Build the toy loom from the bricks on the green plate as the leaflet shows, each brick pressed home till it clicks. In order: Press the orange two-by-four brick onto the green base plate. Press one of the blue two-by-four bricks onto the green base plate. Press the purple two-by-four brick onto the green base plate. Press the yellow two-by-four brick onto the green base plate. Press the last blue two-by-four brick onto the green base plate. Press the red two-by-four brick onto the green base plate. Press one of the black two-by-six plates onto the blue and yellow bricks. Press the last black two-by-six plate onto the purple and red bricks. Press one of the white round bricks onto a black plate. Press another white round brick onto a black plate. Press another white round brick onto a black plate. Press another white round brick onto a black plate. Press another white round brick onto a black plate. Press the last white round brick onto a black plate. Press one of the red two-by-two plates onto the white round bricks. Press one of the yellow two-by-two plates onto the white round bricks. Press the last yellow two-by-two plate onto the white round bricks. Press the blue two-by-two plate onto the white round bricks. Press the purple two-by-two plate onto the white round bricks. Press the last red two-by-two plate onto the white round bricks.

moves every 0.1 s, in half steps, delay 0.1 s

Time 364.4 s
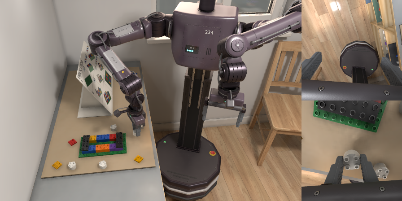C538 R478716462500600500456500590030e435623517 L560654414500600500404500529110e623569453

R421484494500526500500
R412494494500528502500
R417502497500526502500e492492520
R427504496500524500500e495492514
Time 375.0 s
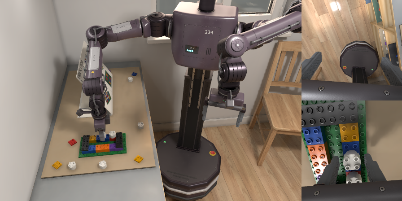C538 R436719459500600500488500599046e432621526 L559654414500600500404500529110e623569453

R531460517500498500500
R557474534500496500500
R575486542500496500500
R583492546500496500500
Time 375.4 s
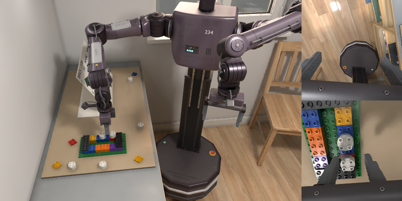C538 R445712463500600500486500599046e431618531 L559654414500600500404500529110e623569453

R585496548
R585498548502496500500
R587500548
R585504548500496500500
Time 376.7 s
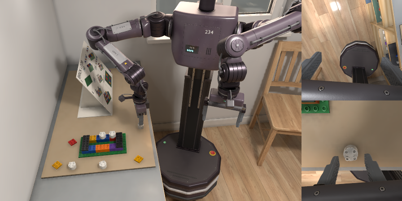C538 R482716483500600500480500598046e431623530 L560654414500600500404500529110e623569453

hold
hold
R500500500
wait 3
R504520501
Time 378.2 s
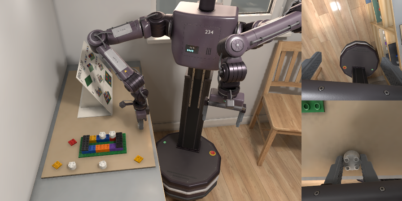C538 R482726482500600501482499598030e433626528 L560654414500600500404500529110e623569453

hold
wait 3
R500484502
R500466498
R491446486
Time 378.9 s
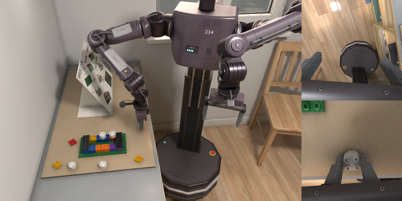C538 R482724482500600501482499598030e432626528 L560654414500600500404500529110e623569453

R477434472500502500500
R460440452500504500500
R448458434e503468477
R439478424500504502500e508472463
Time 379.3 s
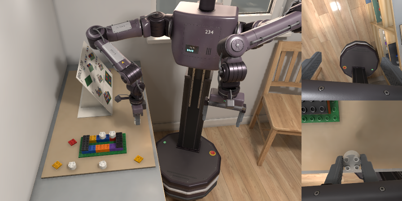C538 R477712476501600500483500599030e431621529 L560654414500600500404500529110e623569453

R436492418e510484463
R436498418498504500500e513494460
R436500420
R440504428500502500500
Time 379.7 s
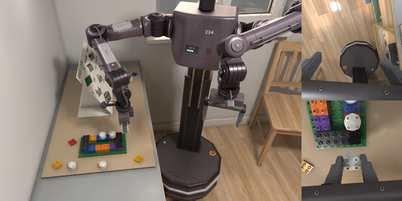C538 R462710458500600501486500599030e433617521 L560654414500600500404500529110e623569453

R448508434500504500500
R468520458
R488530482
R498522499499500502500
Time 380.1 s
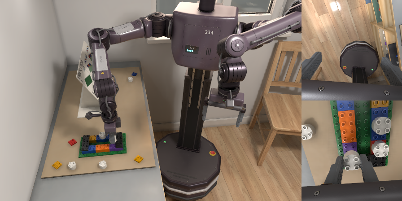C538 R451712445501600501488499599030e437618513 L559654414500600500404500529110e623569453

hold
hold
hold
R502506501
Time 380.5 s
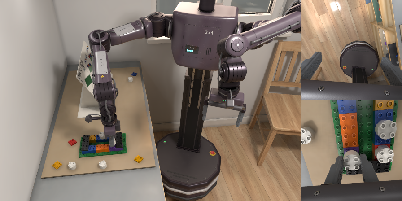C538 R450715444500600500488500599030e437619512 L560654414500600500404500529110e623569453

R500514502
R500512502
R503506503
R505506503
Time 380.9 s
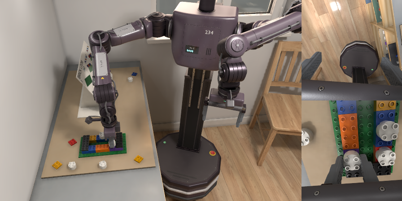C538 R450718444500600500488500599030e438620512 L560654414500600500404500529110e623569453

R503506503
R502504501
hold
hold
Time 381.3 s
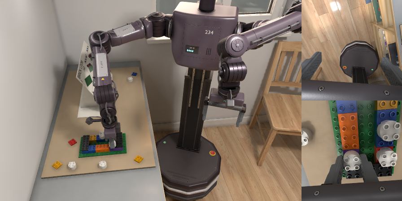C538 R450719444500600500488500599030e438621511 L560654414500600500404500529110e623569453

R502508501
R502516501
R502520501
R502520501
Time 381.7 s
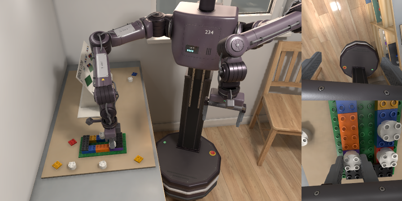C538 R450719444500600500488500599030e438621511 L560654414500600500404500529110e623569453

R503522503
hold
hold
hold
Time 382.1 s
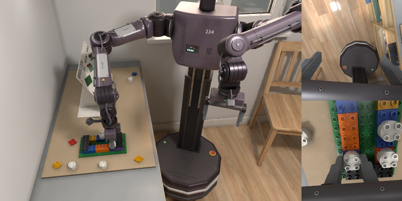C538 R450719444500600500488500599030e438621511 L560654415500600500404500529110e623569453

R503510503
R503502503500500500516
R503498503
hold
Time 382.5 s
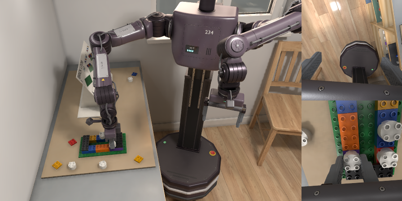C538 R450719444500600500488500599030e438621511 L559654414500600500404500529110e623569453

hold
hold
R502498501
hold
hold
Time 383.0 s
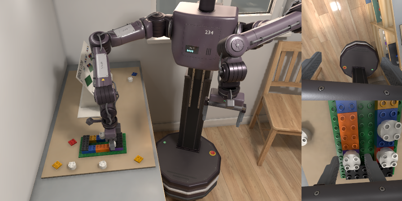C538 R450719444500600500488500599046e438621511 L560654414500600500404500529110e623569453

R502476501
R502458508500498500500
R507460537499488502500e484476526
R511476573499476504500
R512488594499470504500
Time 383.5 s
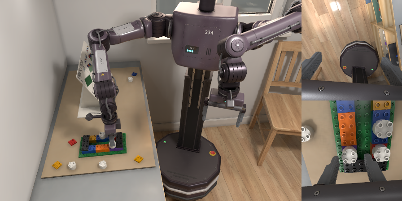C538 R451713447499600500484500599046e436618515 L560654414500600500404500529110e623569453

R512496604499468504500
R510502606499468506500
R510508604497468507500
R509512603497466505500
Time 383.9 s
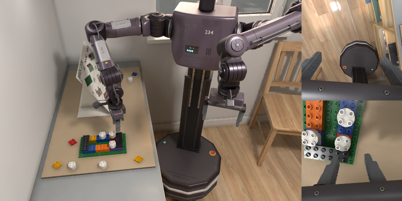C538 R453712469495600498461500592046e430616534 L559654415500600500404500529110e623569453

R508512603499466502500
R504514604499468502500
R502516604499468504500
R502516604497468505500
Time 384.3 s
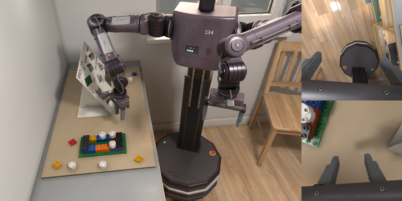C538 R455715492493600495439500579046e430616556 L559654414500600500404500529110e623569453

R501516602497468503500
R500518605498468500500e543476615
R501518602498468500500e556474610
R505518601496468501500
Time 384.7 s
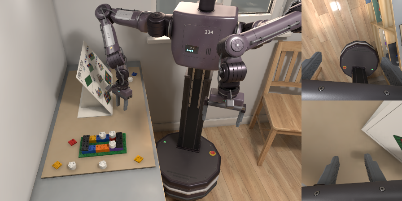C538 R455719515493599491422500562046e438611581 L559654414500600500404500529110e623569453

R508516605499468502500
R514514604499466502500
R520512602498464500500e566446554
R526508603498464500500e555440532
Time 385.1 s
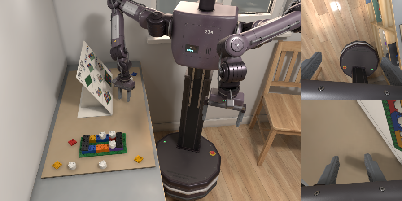C538 R457723537494599488409500542046e452601600 L560654414500600500404500529110e623569453

R530502602498466500500e523428493
R532494601502464500500e498424466
R529488600504464499500e482432451
R519480600506466501500e476440440
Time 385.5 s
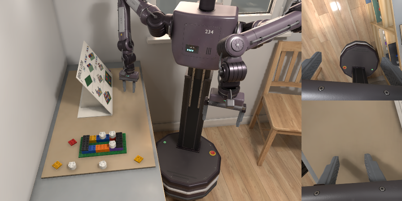C538 R463723559498599487401500516046e459585600 L560654414500600500404500529110e622569453

R508472603511466502500e472448433
R494468598513468501500e477458438
R485472588513472501500e479472445
R483486568511480502500e484490465
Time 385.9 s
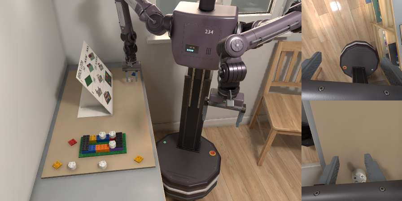C538 R465718581501600494400500491046e454574587 L559654414500600500404500529110e622569453

R486496546509486502500e488502482
R494500526e495502495
R500500508
R502500501500500500500
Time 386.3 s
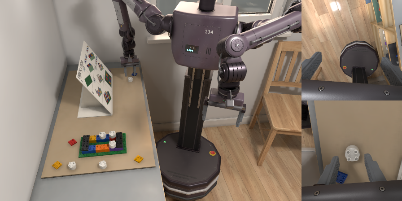C538 R462716592500600500402500479046e451573582 L559654414500600500404500529110e622569453

hold
R502502501
R500522502
R499540502e469546497
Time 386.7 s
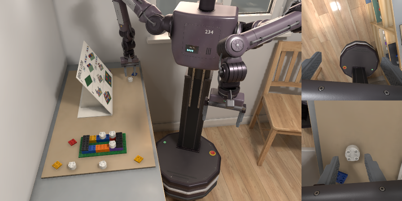C538 R462717592500600500402500479046e451573582 L560654414500600500404500529110e623569453

R499540502e465548490
R500530502500500500460e473538488
R503516503500500500460e481524488
R504506501500500500460e487514489
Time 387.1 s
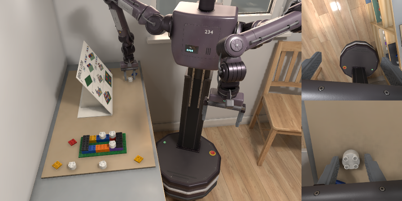C538 R462725592500600500402500479046e444582581 L559654414500600500404500529110e622569453

hold
R502500501
R502500501500500500463
hold
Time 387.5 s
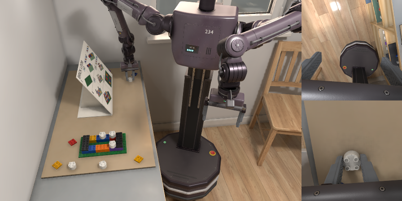C538 R462725592500600500402500479030e443584579 L560654414500600500404500529110e623569453

R502500501
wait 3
R502494501
R502488500500502500500e500490490
R502486489500514502500e498488484
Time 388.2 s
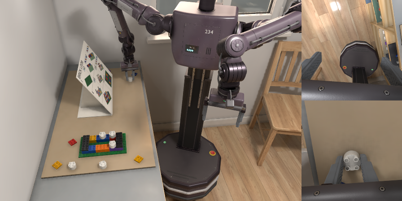C538 R462725592501600500402501479030e443584579 L559654414500600500404500529110e623569453

R503488477500526502500e502484489
R503490469502534500500e511482502
R504492464502536500500
R504496464500536500500
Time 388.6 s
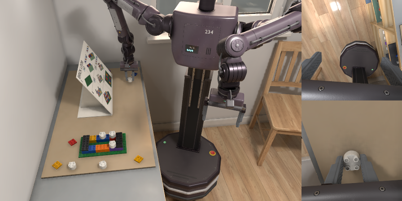C538 R462723587500600501400500500030e444580577 L559654414500600500404500529110e623569453

R504498464500538500500
R502498463502538500500
R503498460502538500500
R504498462502538501500
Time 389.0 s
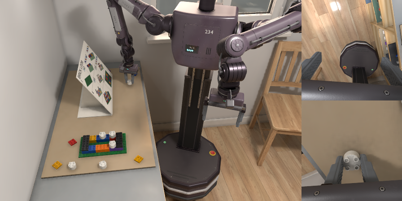C538 R462722578501600502404501528030e445579579 L559654414500600500404500529110e623569453

R505498460502536500500
R503498458500536500500
R505500458500538500500
R505500458502538500500e498514511
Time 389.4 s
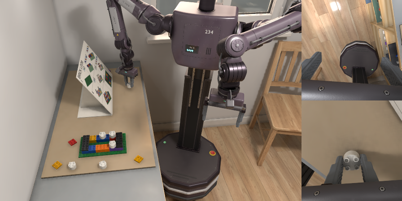C538 R462722569502600503416500554030e446579580 L559654414500600500404500529110e623569453

R504500456502538500500e496516509
R504500454500538500500e496518507
R504500454500538500500
R503500452501538498500
